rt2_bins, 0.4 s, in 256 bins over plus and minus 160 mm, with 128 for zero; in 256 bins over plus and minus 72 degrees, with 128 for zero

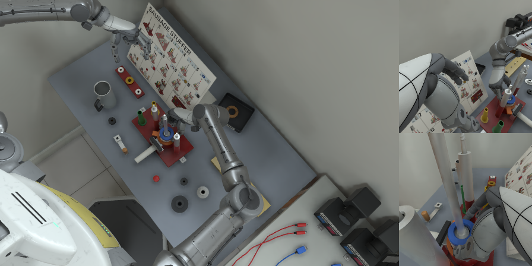R 512 87 99, -64 8 -77, 16 99 -3, 35, tips 12 13 134, 17 80 136, 7 49 68, -11 47 60. L 576 297 337, -29 -41 -86, -81 58 0, 79, tips 11 -3 134, 26 -99 136, 7 -99 135, -11 -43 71. Base. Camera 236 -211 1340, 27 15 -95, 65 -76 7

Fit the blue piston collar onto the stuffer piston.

0 128 128 132 128 128 128 157 127 124 128 128 134 128 128 128 129 128 128 129 128 128 128 128 128 128 61 128 128 128 128 128 128 128 128 128 128 128 128 128 128 128
